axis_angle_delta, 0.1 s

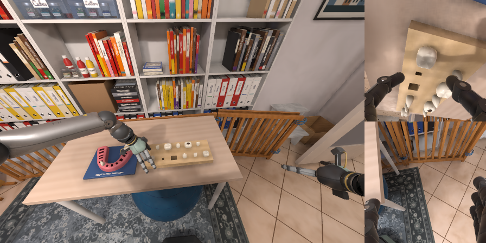R 356 -529 962, 67 -14 -73, -15 -99 5, 126, tips 0 -75 145, 23 74 147, 0 74 147, -23 74 147. L 557 149 838, 9 -38 -92, 97 24 -1, 58, tips 0 39 145, 23 -102 129, 0 -37 146, -23 -102 129. Base. Camera 137 -7 1440, 75 -5 -66, -7 -100 0

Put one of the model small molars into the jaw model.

right position: 0.0 0.0 0.0; rotation: -0.56 -0.83 0.05 0.1
left position: 0.0 0.0 -0.3; rotation: -0.55 0.09 0.83 0.1; gripper: 5.8; thumb: 0.0 -0.1 0.0; index: 0.0 0.0 0.0; middle: 0.0 0.1 0.0; ring: 0.0 0.0 0.0
base: 0.0 0.0 0.0
